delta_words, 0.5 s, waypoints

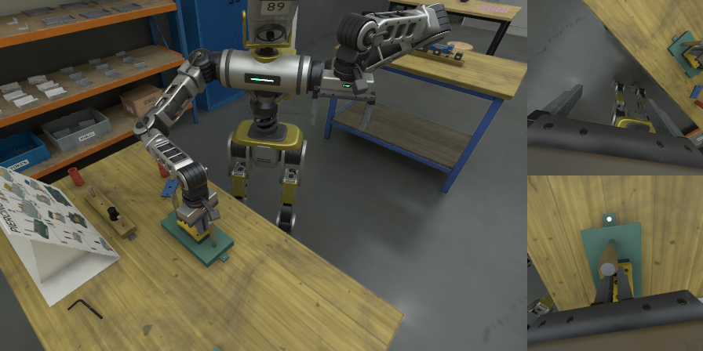R -172 704 543, 0 100 0, -58 0 -82, 8. L 190 387 629, 0 100 0, -98 0 19, 110. Base. Camera 776, 1 67 74, 100 -1 0

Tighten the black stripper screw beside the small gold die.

R left 1 up 1 tipaway 0 open 15 L right 0 B500500500
